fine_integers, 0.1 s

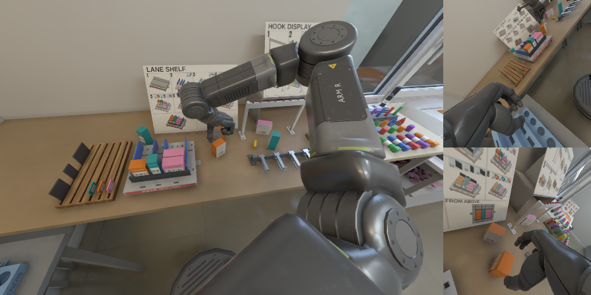R 431 -301 109, 0 0 -100, 8 -100 0, 67, tips 15 6 124, 24 88 125, 6 88 125, -10 40 66, -22 39 60. L 304 400 207, 0 -1 -100, -70 71 0, 16, tips 14 -31 124, 24 -62 125, 6 -62 125, -10 -40 66, -22 -39 60. Base. Head -36 45. Camera 86 -46 508, 53 -42 -74, -58 -81 4
43055,-30064,10934,31380,1283,39,6706,1501,591,12444,2373,8783,12540,616,8812,12524,-978,3991,6614,-2154,3917,6000,30446,39998,20719,11900,-29038,80,1578,1450,-3149,12382,2391,-6235,12502,602,-6220,12496,-966,-4000,6574,-2152,-3881,5960,0,0,0,-6244,7811

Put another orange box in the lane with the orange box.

43045,-29971,10008,31408,1368,81,6750,1513,561,12444,2349,8821,12538,615,8799,12555,-979,3991,6618,-2120,3920,5979,30442,39985,20718,11893,-29027,86,1611,1454,-3155,12382,2394,-6237,12500,604,-6207,12463,-974,-3997,6504,-2135,-3883,5968,11,6,4,-6236,7805
